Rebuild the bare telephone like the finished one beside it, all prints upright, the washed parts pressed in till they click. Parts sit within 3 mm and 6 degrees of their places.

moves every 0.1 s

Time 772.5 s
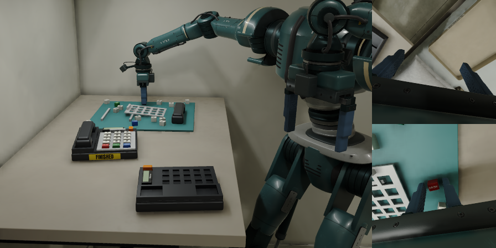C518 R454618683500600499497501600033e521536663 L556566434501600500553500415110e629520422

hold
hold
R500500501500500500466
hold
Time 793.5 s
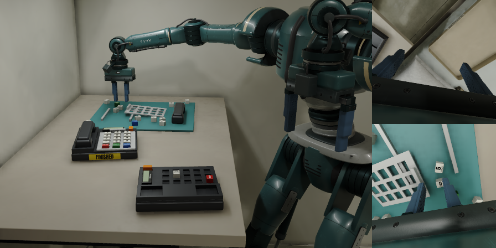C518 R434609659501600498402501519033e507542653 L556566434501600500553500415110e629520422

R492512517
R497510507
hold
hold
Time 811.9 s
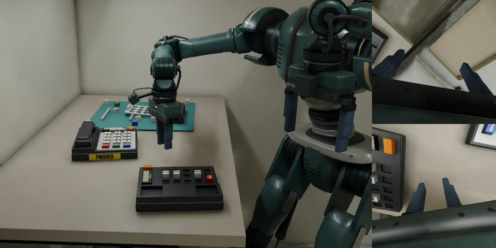C518 R482606535500600498447502585033e483553608 L556566434501600500553500415110e629520422

R495500563501468500500
R495501563500467500500
R495500563500466500500
R495500563500466500500
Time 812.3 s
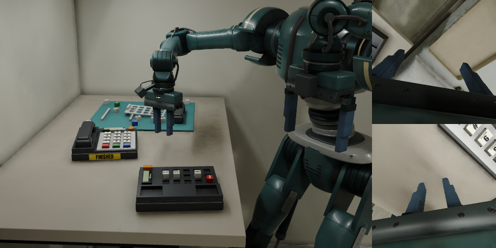C518 R480607561500600498414501551033e492548633 L556566434501600500553500415110e629520422

R495500563500466500500
R495500563500466500500
R495500563500467500500
R495500563500468500500
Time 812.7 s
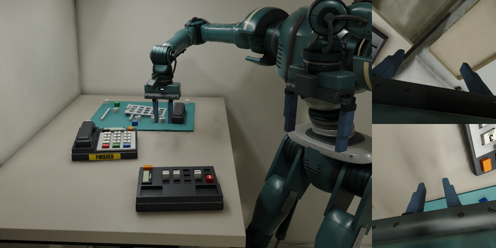C518 R478607588500600498400500506033e508541654 L556566434501600500553500415110e629520422

R495500563500470500500
R494500563501473500500
R494501561501476500500e539485521
R495504556500480500500e532490514
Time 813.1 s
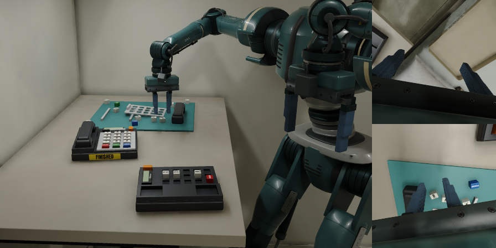C518 R476607614500600499405499469033e526533665 L556566434501600500553500415110e629520422

R497507547500484500500
R498513529500491500500
R499516512
R499511503
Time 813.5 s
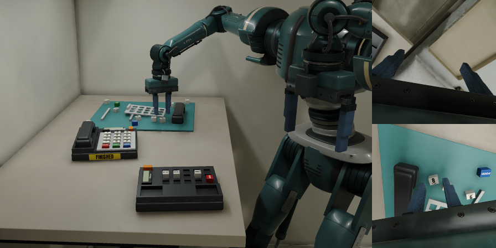C518 R476612624500600498409499459033e532531667 L556567434501600500553500415110e629520422

hold
hold
R500500499
hold
hold
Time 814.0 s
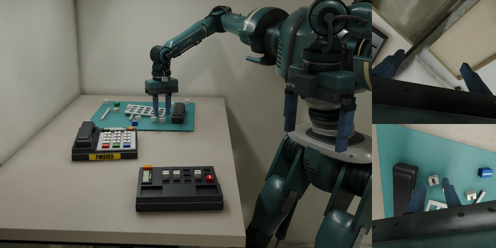C518 R476613624500600499409499459033e532531667 L556566434501600500553500415110e629520422

hold
R500500499
hold
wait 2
R501508500500498500500
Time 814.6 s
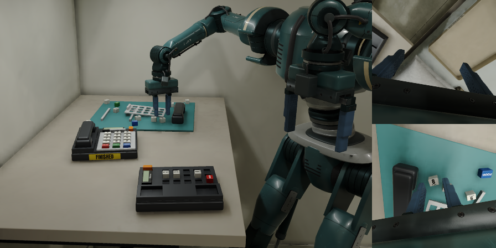C518 R476613624500600499409499459033e532531667 L556566434501600500553500415110e629520422

R501515501500497500500
R500514501500497500500
R500508501
R500503500
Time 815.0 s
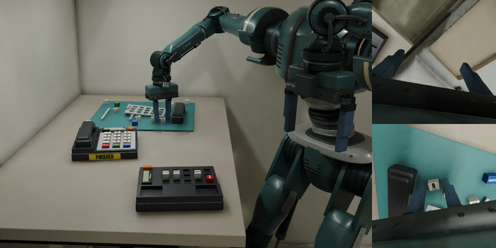C518 R476618624500600499410499455033e530532667 L556566434501600500553500415110e629520422

hold
hold
R500500500500500500466
hold
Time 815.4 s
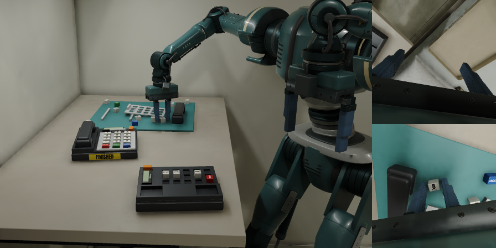C518 R476618624500600498410499456026e530532667 L556566434501600500553500415110e629520422

hold
hold
hold
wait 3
R500478500
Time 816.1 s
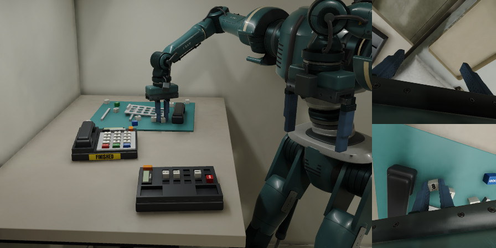C518 R476618624500600498410499456018e530532667 L556566434501600500553500415110e629520422

R500460497500501500500
R503464482500506500500
R507482464501512499500
R509494449501518499500
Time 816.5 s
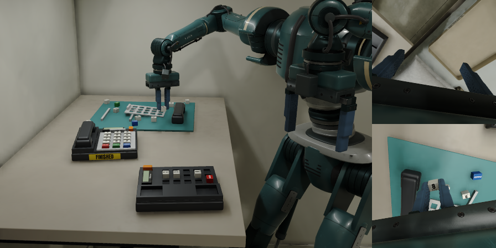C518 R477606619500600498408499461018e530531667 L556566434501600500553500415110e629520422

R511498442500523500500
R512500438500527500500
R512500438500529500500
R512501438500531500500
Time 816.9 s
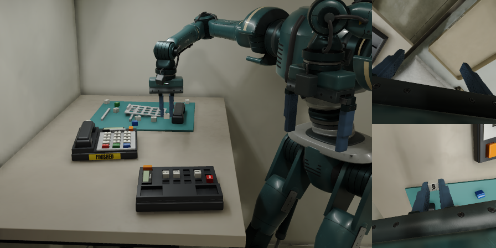C518 R481605592500600499400500499018e514538659 L556566434501600500553500415110e629520422

R512500439500533500500
R511500439500535500500e457518456
R511500439500536500500e459514449
R511500439500536500500e464516446
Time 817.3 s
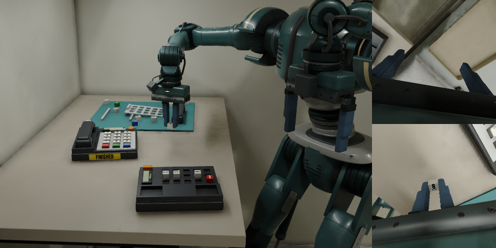C518 R486605569500600499408500540018e496546641 L556567434501600500553500415110e629520422

R512501439500535500500e469516442
R512501438500535500500
R511500438500534500500
R511500438499532500500
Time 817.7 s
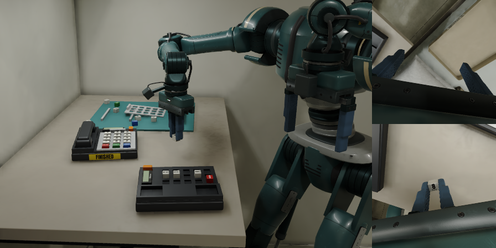C518 R491605540500600499444501583018e485552616 L556567434501600500553500415110e629520422

R512500438499530500500
R512500438500527501500
R511500440500524501500
R511503445499520500500
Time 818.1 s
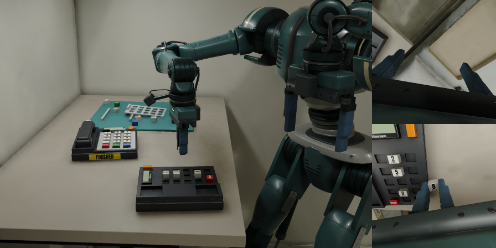C518 R495605514500600499480501598018e483556589 L556566434501600500553500415110e629520422

R509506453499516500500
R506508467
R504509479500503500500
R502507490
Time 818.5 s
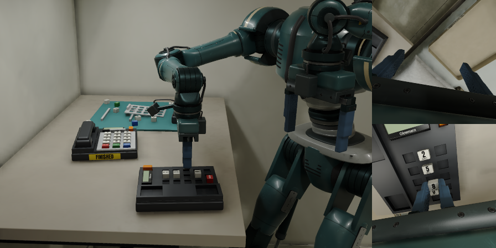C518 R498608499500600499495501600018e486558574 L556567434501600500553500415110e629520422

hold
hold
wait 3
R500500501
hold
